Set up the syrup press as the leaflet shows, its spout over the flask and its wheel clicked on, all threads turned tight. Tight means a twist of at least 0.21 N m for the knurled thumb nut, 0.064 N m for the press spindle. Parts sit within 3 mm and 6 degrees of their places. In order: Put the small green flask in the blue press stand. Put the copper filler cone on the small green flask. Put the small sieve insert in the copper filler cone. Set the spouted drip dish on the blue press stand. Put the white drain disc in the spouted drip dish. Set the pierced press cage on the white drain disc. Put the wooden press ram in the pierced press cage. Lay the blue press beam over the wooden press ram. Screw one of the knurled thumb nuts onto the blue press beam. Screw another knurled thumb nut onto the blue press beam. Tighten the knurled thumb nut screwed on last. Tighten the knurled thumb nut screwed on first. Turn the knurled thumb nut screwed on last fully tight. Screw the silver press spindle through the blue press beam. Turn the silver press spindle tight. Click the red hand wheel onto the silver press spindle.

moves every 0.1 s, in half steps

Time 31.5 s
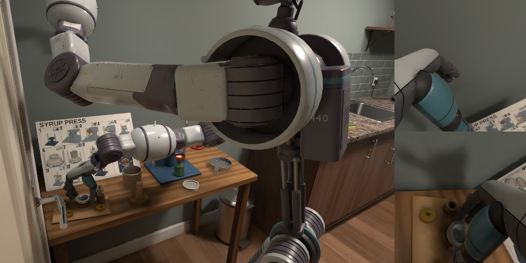C521 R401665469501600500402501521061t522517653i530598655m506599655e526607523 L384520534500600500556500417119t521514652i530370654m506370654e421540429

hold
hold
hold
R500498500
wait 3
Rt500502500i500498500m500498500
Rt500505500i500495500m500495500
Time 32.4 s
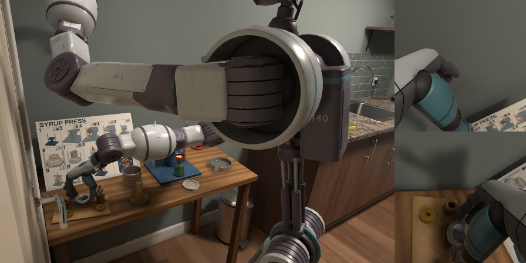C521 R401665469501600500402501522060t522518653i530598655m506598655e526607523 L384520534500600500556500417119t521514652i530370654m506370654e421540429

Ri500495500m500495500
Rt500504500i500495500m500495500
Rt500504500i500494500m500495500
Ri500494500m500495500
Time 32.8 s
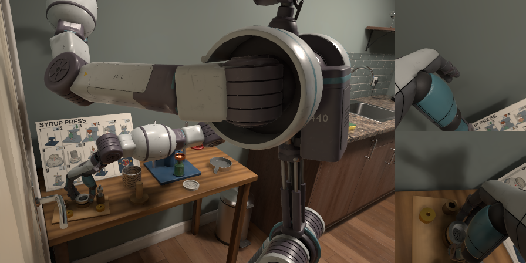C521 R401665469501600500402501522048t522522653i530591655m506591655e526607523 L384520534500600500556500417119t521514652i530370654m506370654e421540429

Rt500499500i500499500m500495500
Rt500502500i500498500m500499500
Rt500507499i500496499m500499499
Rt500512499i500493499m500499499
R500496500t501512499m500497499
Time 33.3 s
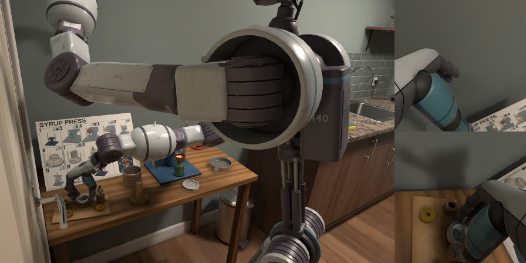C521 R401665469501600500402501522046t521523653i530590655m506590655e526607523 L384520534500600500556500417119t521514652i530370654m506370654e421540429

R500474500t501512498i499492498m500496499e493488511
R503446500e491478518
R511414504e495472528
R526400509499500498500i500492499e504472536
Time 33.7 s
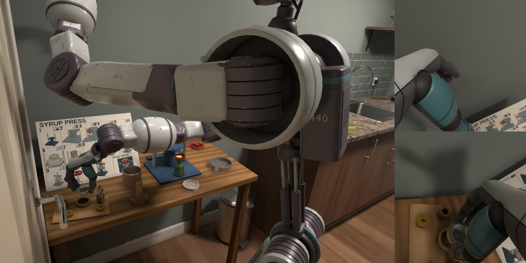C521 R402655469500600500402500521046t521523653i530589654m506590654e525604526 L384520534500600500556500417119t521514652i530370654m506370654e421540429

R549406521499496498500e522474552
R568420535499490498500e544476565
R584442550499486498500e566478575
R590456561499484498500e579476580
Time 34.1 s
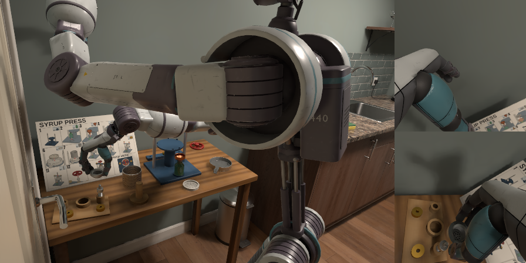C521 R415638475500600500401500516046t522523653i530589655m506590654e533599539 L384520534500600500556500417119t521514652i530370654m506370654e421540429

R592468566500482497500
R590476571500482497500
R591482572499482498500
R591486575499484498500e607466569
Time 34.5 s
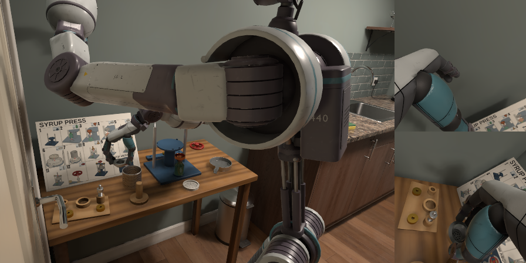C521 R436632491500600500400500502046t522523653i530589655m506590654e553594554 L384520534500600500556500417119t521514652i530370654m506370654e421540429

R591488575499484498500e608458564
R590492576499484498500e611454558
R590494576499482498500
R593498576499482498500
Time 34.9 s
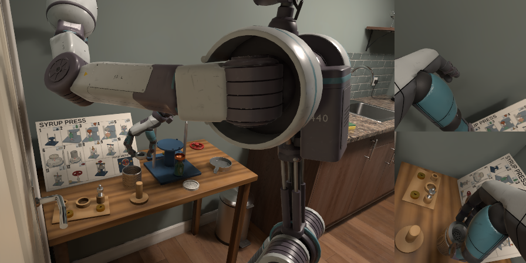C521 R454630506500600500401500490046t522523653i530589655m506590654e576585566 L384520534500600500556500417119t521514652i530370654m506370654e421540429

R593500574499482498500
R593504574499484498500
R594508572499484498500
R594512572500484497500
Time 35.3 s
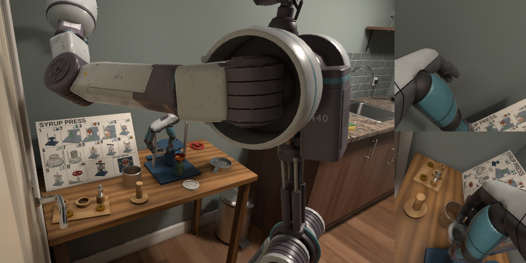C521 R473631520500600500402500478046t522523653i530589655m506590654e600575572 L384520534500600500556500417119t521514652i530370654m506370654e421540429

R595518570500484497500
R590524568499486498500e600436505
R577528564499490498500
R558526553
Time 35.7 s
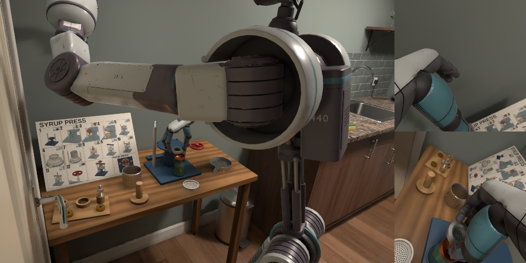C521 R490635534500600500405500470046t522523653i530589655m506590654e620562573 L384520534500600500556500417119t521514652i530370654m506370654e421540429

R531518531
R510506512
R498500501
hold
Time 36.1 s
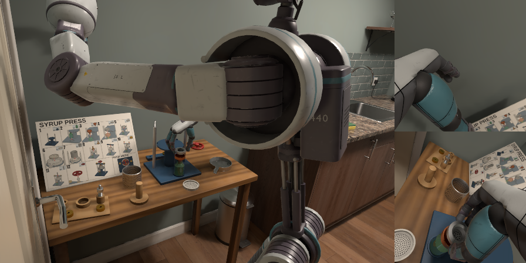C521 R493637536501600500405501470046t522523653i530589655m506590654e624560572 L384520534500600500556500417119t521514652i530370654m506370654e421540429

hold
R500502500
R499504498498502501500
R497506497
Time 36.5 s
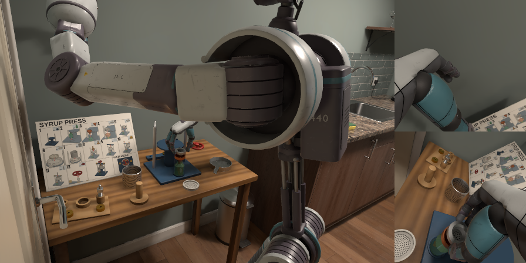C521 R493637536501600499404500471046t522523653i530589655m506590654e624561572 L384520534500600500556500417119t521514652i530370654m506370654e421540429

R496506498
R497506500
R499508498
R500510500501500502500
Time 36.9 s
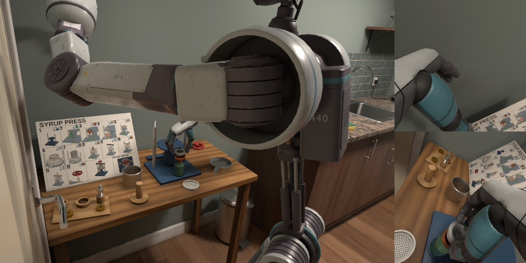C521 R492639536501600499404500471046t522523653i530589655m506590654e624561572 L384520534500600500556500417119t521514652i530370654m506370654e421540429

R500510500
R500510500
R500508500
R500508500
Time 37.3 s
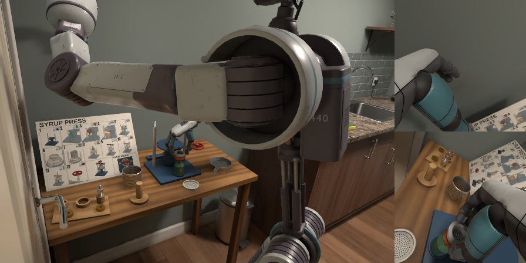C521 R492641536500600500404500471046t522523653i530589655m506589654e624562572 L384520534500600500556500417119t521514652i530370654m506370654e421540429

R500510500
R500500500
hold
hold
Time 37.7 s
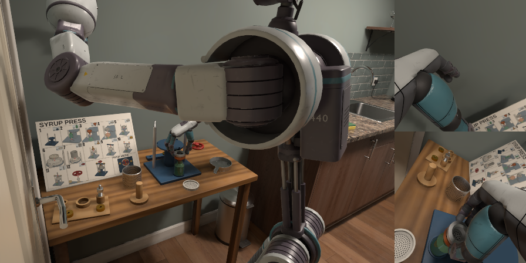C521 R492641536500600500404500471046t522523653i530589655m506589654e624562572 L384520534500600500556500417119t521514652i530370654m506370654e421540429

hold
hold
hold
R500498500
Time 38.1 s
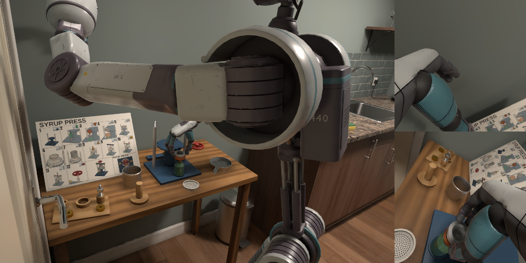C521 R492641536500600500404500471046t522523653i530589655m506589654e624562572 L384520534500600500556500417119t521514652i530370654m506370654e421540429

R500492500
R500488500
R500490500
hold
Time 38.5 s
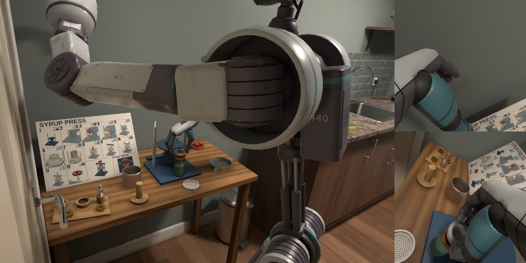C521 R492639536500600500404500471046t522523653i530589655m506589654e624562572 L384520534500600500556500417119t521514652i530370654m506370654e421540429

hold
hold
R500502500
R502506499497500500500
R502510499
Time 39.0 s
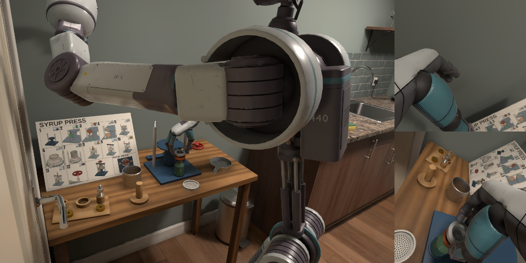C521 R492640536500600499404500471046t522523653i530589655m506589654e624562572 L384520534500600500556500417119t521514652i530370654m506370654e421540429

R500510500
R500508500
R500508500
R500508500
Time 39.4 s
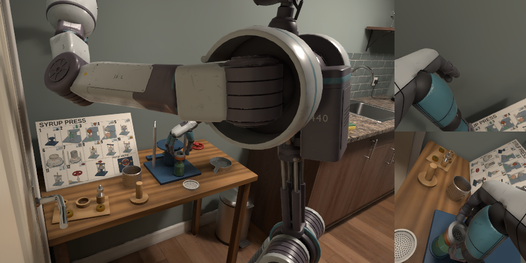C521 R492642536500600499404500471046t522523653i530589655m506589654e624563572 L384520534500600500556500417119t521514652i530370654m506370654e421540429

R500510500
R500508500
R500500500
hold
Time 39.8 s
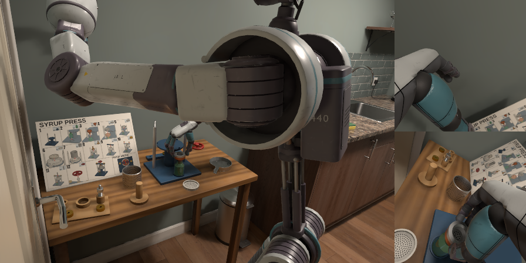C521 R492642536500600499404500471046t522523653i530589655m506589654e624563572 L384520534500600500556500417119t521514652i530370654m506370654e421540429

hold
R500500500
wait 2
Rt501509499i499494499m500497500
Rt500503500i500498500m500499500
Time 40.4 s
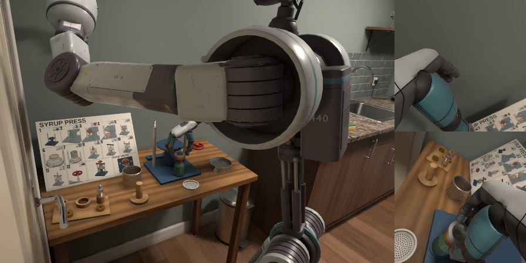C521 R492642536500600499404500471046t522523653i530590655m506590655e624563572 L384520534500600500556500417119t521514652i530370654m506370654e421540429

Rt500499500i500501500m500500499
Rm500501500
Rt500499500i500501500m500501500
Ri500501500m500501500
Rt500497500i500503500m500503500
Rt500494500i500507500m500507500
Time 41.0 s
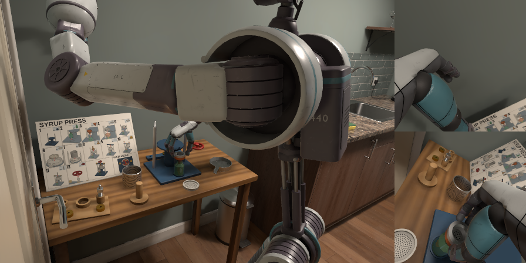C521 R492642536500600499404500471051t521520653i530592655m506592655e624563572 L384520534500600500556500417119t521514652i530370654m506370654e421540429

Rt500496500
Rt500499500
Rt500501500
hold
Rt500501500
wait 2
Rt500498501i500503500m500501500
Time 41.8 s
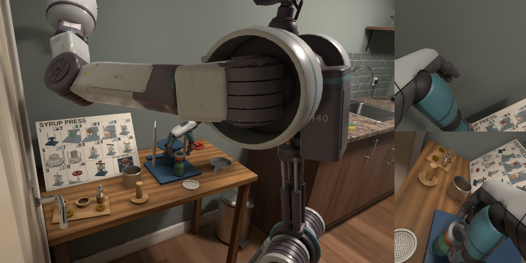C521 R492642536500600499404500471060t521518653i530598655m506598655e624563572 L384520534500600500556500417119t521514652i530370654m506370654e421540429

Rt500484501i500520497m500511499
Rt500461495i500536491m500530495
Rt500448482i500551479m500548485
Rt498458479m500543482
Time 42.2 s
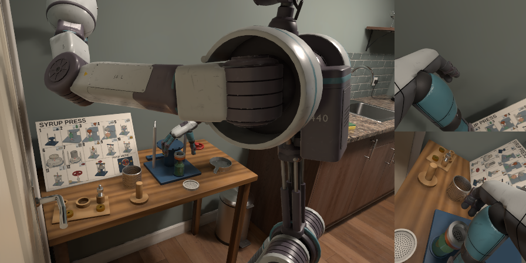C521 R492642536500600499404500471119t521480649i530636646m505629649e624563572 L384520534500600500556500417119t521514652i530370654m506370654e421540429

Rt499476482i500524485
Rt501491491m500515490
Rt501497495
Rt501499498
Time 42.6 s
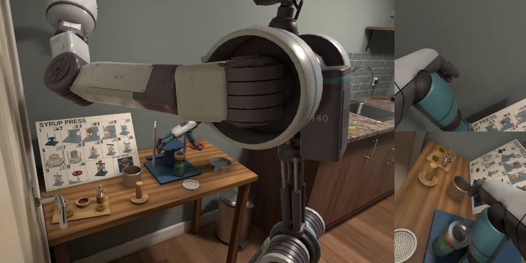C521 R492642536500600499404500471119t521456631i530660631m505659633e624563572 L384520534500600500556500417119t521514652i530370654m506370654e421540429

R501490502t500508508i500496504m500496505
R501470502500498500500t500512511i500492507m500491508
R507450512t500511509i500490509m500489510
R523440533500494500500t500509506i500489509m500489509
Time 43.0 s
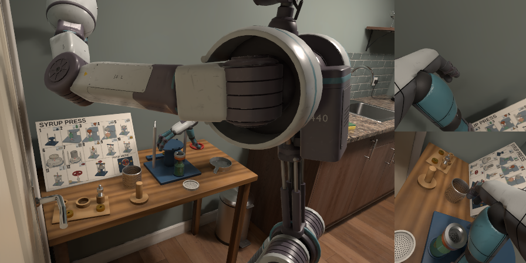C521 R492637537500600499405500470119t521466640i530653638m505651640e625560572 L384520534500600500556500417119t521514652i530370654m506370654e421540429

R542440556500490500500t500508505i500489509m500489508
R556444573500488500500i500489508m500489507
R568460581500488500500t500504502i500495504m500495504
R578482584499486498500t500503501i500495503m500496502
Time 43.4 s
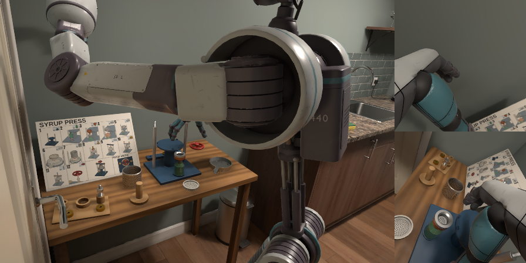C521 R503625550499600500407499462119t521475645i530640647m505639649e636548571 L384520534500600500556500417119t521514652i530370654m506370654e421540429

R581510581499486498500t500503502m500498501
R579540572499488498500t500500501
R574564563502488499500t500499498i500495502m500498501
R568580553502486499500t500497498i500499500m500500501
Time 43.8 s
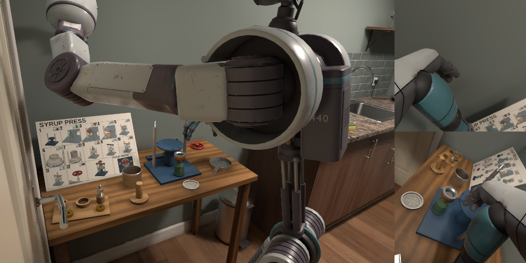C521 R517630563499600499411499455119t521477647i530637649m506637650e646541568 L384520534500600500556500417119t521514652i530370654m506370654e421540429

R563590544502486499500t500502500i500502499m500502499
R563594538502488499500t500505502i500501499m500501499
R568592532502488499500t501500500i500501500
R575586521502486499500t500501502i500500501m500499501
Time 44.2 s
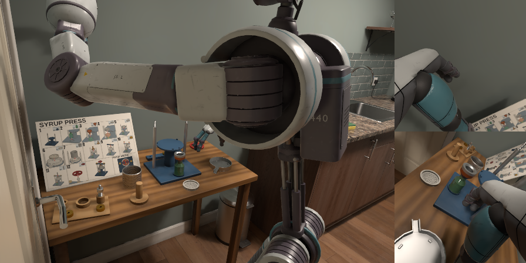C521 R532650573500600499416499446119t521479647i530637649m505638650e648543567 L384520534500600500556500417119t521514652i530370654m506370654e421540429

R579570504502488499500t500501500i499500500m500499500
R577546486500490500500t500501500i500499500m500500501
R559524480500492500500t500501500
R530510486
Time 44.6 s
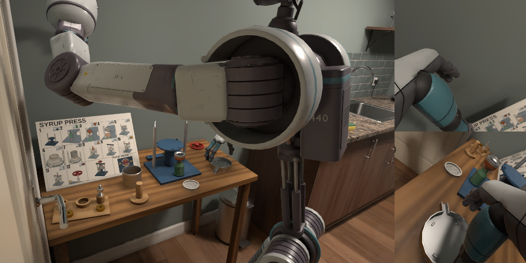C521 R546661572499600499420499440119t521479647i530636649m506637651e652540565 L384520534500600500556500417119t521514652i530370654m506370654e421540429

Rt500500501
hold
hold
R497518500
